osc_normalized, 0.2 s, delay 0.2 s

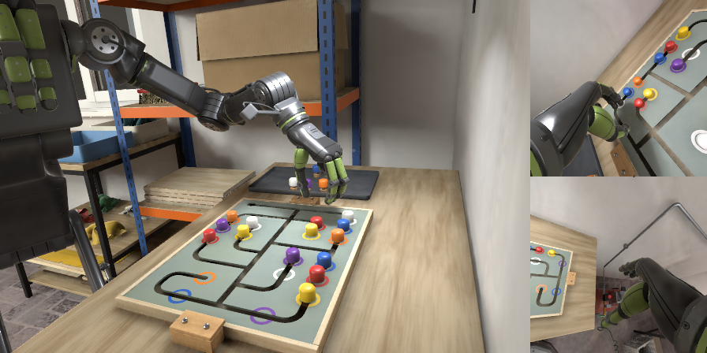R 511 10 312, 0 0 -100, 100 0 0, 96, tips 15 -12 123, 21 106 124, 4 106 125, -13 107 122, -28 104 102. L 477 447 69, 0 0 -100, -98 -20 0, 39, tips 15 -19 125, 23 -74 125, 6 -74 125, -10 -41 66, -21 -39 59. Base. Camera 945 -40 329, -75 58 -31, 63 77 -8

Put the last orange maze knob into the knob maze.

[0.000, 0.000, 0.000, 0.000, 0.000, 0.000, -1.00, 0.000, 0.000, 0.000, 0.000, 0.000, 0.000, 0.000, 0.000, 0.000, 0.000, 0.000, 0.000, 0.000, 0.000, 0.000, -0.183, 0.221, 0.003, 0.005, -0.003, -0.075, 0.19, 0.000, 0.000, 0.000, 0.000, 0.000, 0.000, 0.000, 0.000, 0.000, 0.000, 0.000, 0.000, 0.000, 0.000, 0.000, 0.000, 0.000, 0.000]
